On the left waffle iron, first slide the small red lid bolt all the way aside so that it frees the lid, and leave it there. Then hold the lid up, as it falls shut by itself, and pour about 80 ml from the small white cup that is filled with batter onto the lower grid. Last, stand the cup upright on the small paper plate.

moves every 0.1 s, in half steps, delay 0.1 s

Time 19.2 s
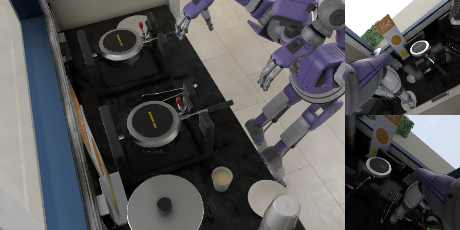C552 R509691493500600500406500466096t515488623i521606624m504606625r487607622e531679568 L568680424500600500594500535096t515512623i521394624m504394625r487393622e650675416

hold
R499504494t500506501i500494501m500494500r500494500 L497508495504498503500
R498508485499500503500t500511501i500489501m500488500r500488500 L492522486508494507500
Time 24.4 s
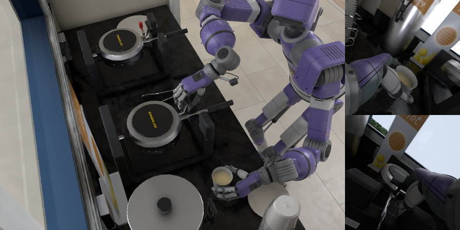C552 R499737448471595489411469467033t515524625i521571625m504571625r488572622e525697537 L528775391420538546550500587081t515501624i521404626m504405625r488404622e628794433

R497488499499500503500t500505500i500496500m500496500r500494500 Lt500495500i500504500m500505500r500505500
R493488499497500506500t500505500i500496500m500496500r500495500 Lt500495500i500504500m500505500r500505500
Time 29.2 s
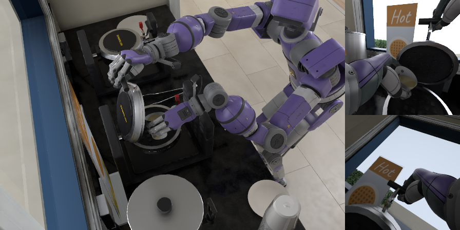C552 R446686428436550442463413467000t516540624i522551626m504552624r488548622e531702521 L473727420429568518553534578056t515490624i521419625m504419625r487422621e574757423

hold
hold
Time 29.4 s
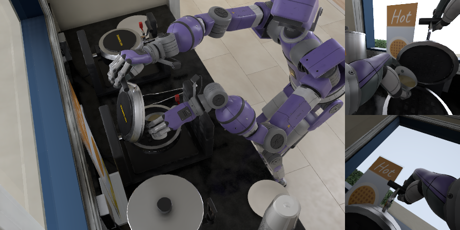C552 R446686428436550442463413467000t516540624i522551626m504552624r488548622e531702521 L473727420429568518553534578055t515490624i521419625m504419626r487422621e574757423

hold
L504498503
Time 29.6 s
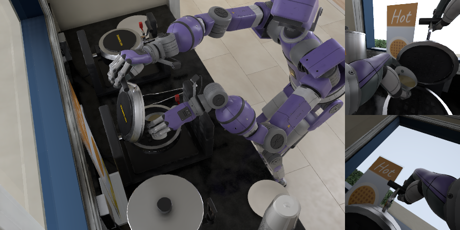C552 R446686428436550442463413467000t516540624i522551626m504552624r488548622e531702521 L473727420429568518553534578055t515490624i521419625m504419626r487422621e574757423

hold
hold
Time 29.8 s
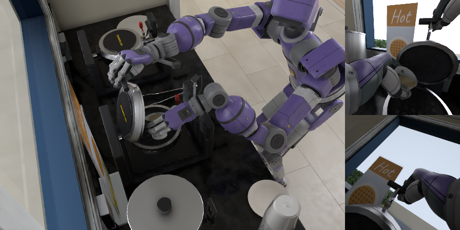C552 R446686428436550442463413467000t516540624i522551626m504552624r488548622e531702521 L473727420429568518553534578055t515490624i521419625m504420626r487422621e574757423

hold
L502498503486500496500
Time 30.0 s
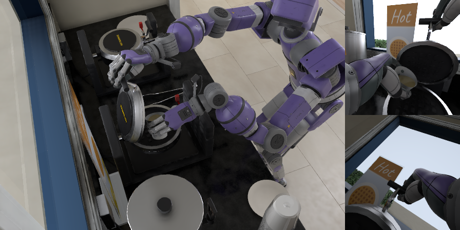C552 R446686428436550442463413467000t516540624i522551626m504552624r488548622e531702521 L473727420429568518553534578055t515490624i521419625m504420626r487422621e574757423

L502498503475500491500
L501498506469500490500
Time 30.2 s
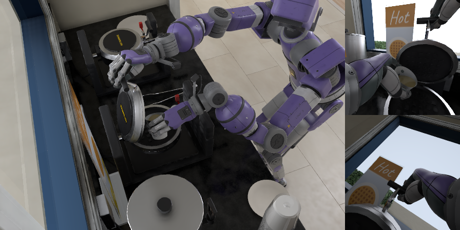C552 R446686428436550442463413467000t516539624i522551626m504552624r488548622e531702521 L473728421431572512554539574055t515490624i521419625m504420626r487422621e573756422

Rt498511496i499494497 L501498506470500491500
L501498506478500494500
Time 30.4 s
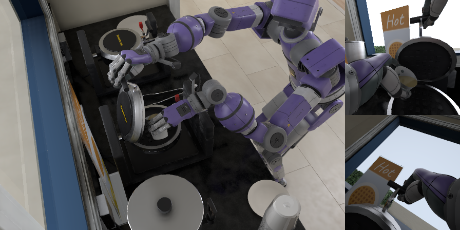C552 R446686428436550442463413467000t516539624i521551625m504552624r488548622e531702521 L473728421434575503555546570055t515490624i521419625m504420626r487422621e573754422

L500500504484500495500
Rt499511496 L500500504486500496500
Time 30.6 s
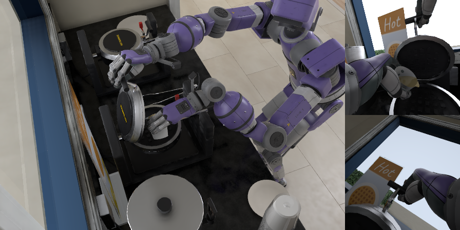C552 R446686428436550442463413467000t515539624i521550625m504552624r488548622e531702521 L473728421435576498556549567055t515490624i521419625m504420626r487422621e573754422

L500500504488500495500
L501500506486502496500
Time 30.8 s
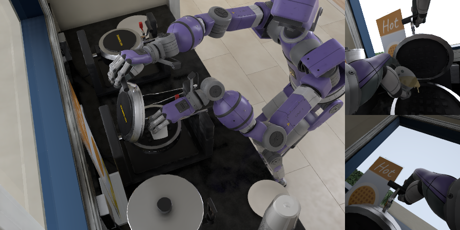C552 R446686428436550442463413467000t515540624i521550625m504552624r488548622e531702521 L473728421437577495557551564055t515490624i521419625m504420626r487422621e572753422

Ri499496499 L501500506486502496500
L502502503488500495500
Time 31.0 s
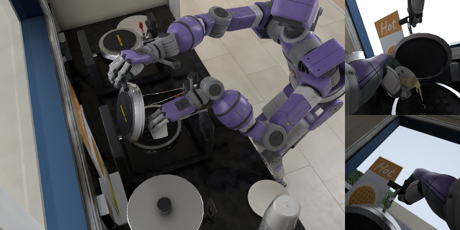C552 R446686428436550442463413467000t515540624i521550625m504552624r488548622e531702521 L473729421438578491558554561055t515490624i521419625m504420626r487422621e572753422

L500500504488500495500
Ri500494498 L500502504486500496500
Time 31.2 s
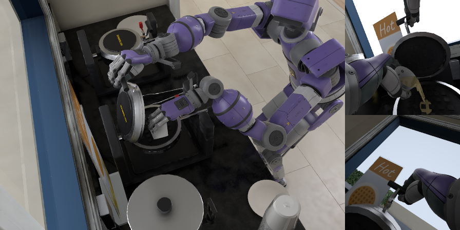C552 R446686428436550442463413467000t515540624i520551625m504552624r488548622e531702521 L473729422439579487559555559055t515490624i521419625m504420626r487422621e572752422

L500502504486500496500
L501502506486500496500
